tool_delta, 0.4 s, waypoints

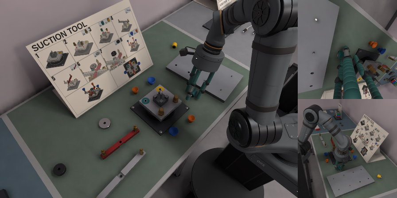R 178 650 486, -20 95 -24, 38 -15 -91, 44. Camera 675, 0 82 58, 100 0 0

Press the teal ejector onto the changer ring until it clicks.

R498501491500500500500
